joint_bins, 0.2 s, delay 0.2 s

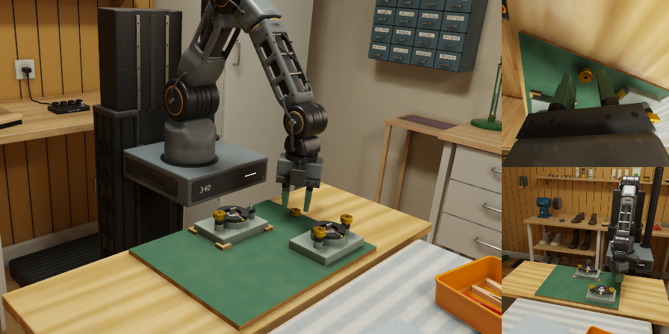R joints 3 23 119 -1 38 55, 449 -21 45, -1 -1 -100, 85 53 -1, 37. Torso joints 478. Base. Camera 1051 -854 482, -63 70 -33, 73 68 6

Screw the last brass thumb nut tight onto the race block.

128 131 128 128 125 128 100 128 128 128 128
